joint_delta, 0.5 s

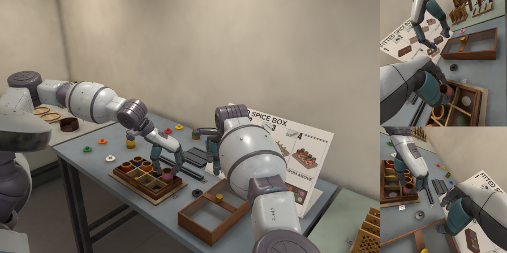R joints 128 26 -78 95 88 -65 6, 773 110 944, 0 0 -100, 45 89 1, 52, tips 21 22 154, 34 94 155, 9 94 155. L joints -22 109 60 127 77 -52 34, 659 252 877, 0 1 -100, -89 46 0, 33, tips 21 -30 153, 30 -83 155, 6 -84 155. Torso joints 254. Base. Camera 238 -608 1511, 47 77 -43, 86 -51 1

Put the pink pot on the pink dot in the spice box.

R500500500500500500500501t500500500i500500500m500500500 L489502489501479513511485t501490498i500507498m500505498 B500500500
